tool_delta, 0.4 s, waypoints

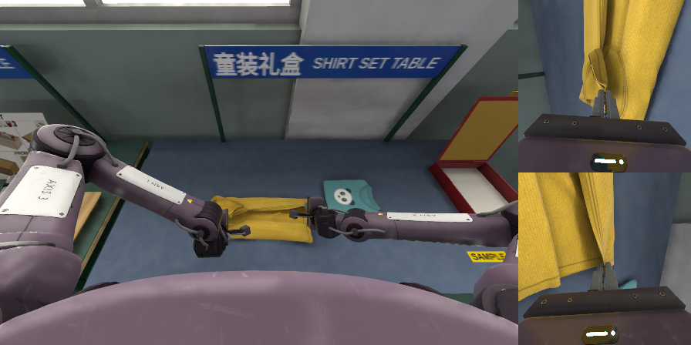R 200 661 301, 0 78 62, 0 -62 78, 2. L -127 634 239, 0 78 62, 0 62 -78, 2. Base. Head 0 54. Camera 695, 0 81 58, 100 0 0

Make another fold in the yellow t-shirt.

R499497502497500500498 L501514508503500500498
